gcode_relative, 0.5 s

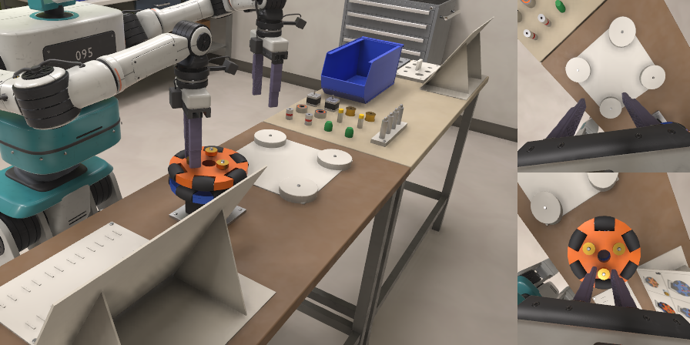R 429 19 1019, 0 0 -100, 75 -66 0, 34. L 409 373 1052, 0 0 -100, 83 -56 0, 87. Base. Camera 1008 -764 1520, -41 78 -48, 87 49 6

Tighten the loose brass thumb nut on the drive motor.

T1 G91 G1 X-0.2 Y0.3 Z0.0 A0.0 B0.1 C0.3 S14.2
